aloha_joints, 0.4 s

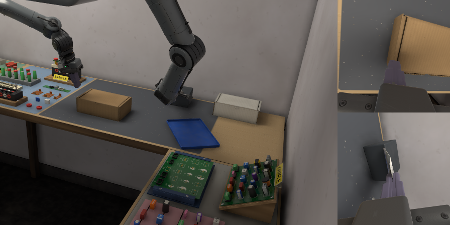R joints 14 35 -69 66 39 -3 -34, 540 -274 125, 94 13 -31, 31 4 95, 0. L joints 34 44 -80 101 -40 -39 119, 368 147 126, 21 -21 -96, 1 -98 21, 0. Torso joints 773. Base. Camera -976 -685 736, 87 25 -42, 31 -95 9
[0.592, 0.771, -1.389, 1.756, -0.692, -0.682, 2.074, 0.00, 0.250, 0.615, -1.203, 1.148, 0.680, -0.049, -0.590, 0.00, 0.773, 0.000, 0.000, 0.000]

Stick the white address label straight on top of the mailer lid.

[0.592, 0.771, -1.389, 1.755, -0.691, -0.682, 2.073, 0.00, 0.296, 0.857, -1.367, 1.398, 0.483, 0.197, -0.695, 0.00, 0.773, 0.000, 0.000, 0.000]
